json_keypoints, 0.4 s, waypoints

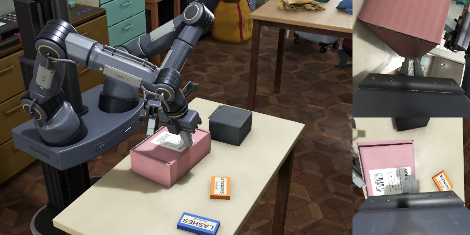R 550 -72 873, 7 32 -94, 100 3 9, 0. L 401 -74 838, 54 -83 -15, 22 -3 97, 12. Base. Camera 1189 -977 1594, -52 69 -50, 81 59 -2
{"right": {"points": [541.0, -110.2, 986.1, 539.6, -72.0, 871.9, 559.5, -71.4, 873.6]}, "left": {"points": [336.7, 25.5, 856.2, 404.9, -74.5, 853.9, 397.8, -73.6, 822.7]}, "base": [0.0, 0.0, 0.000]}

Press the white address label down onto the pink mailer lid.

{"right": {"points": [508.3, -111.5, 979.4, 505.4, -73.7, 865.1, 525.4, -73.0, 866.6]}, "left": {"points": [338.5, 25.6, 856.8, 407.3, -74.0, 854.6, 400.1, -73.1, 823.3]}, "base": [-0.1, 0.1, 0.000]}
